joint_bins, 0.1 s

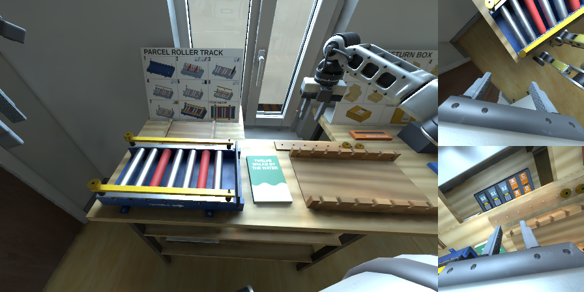R joints 73 62 -60 72 -102 102 37, 484 -463 136, 0 0 -100, -50 -86 0, 38. L joints 136 45 -125 93 -60 90 -31, 451 261 273, 0 0 -100, -93 -37 0, 81. Torso joints 421. Base. Head -17 44. Camera 119 -24 448, 69 -21 -69, -29 -96 0

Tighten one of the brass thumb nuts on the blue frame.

127 133 127 126 129 126 94 89 123 124 129 123 127 126 157 179 129 128 128 128 128 128
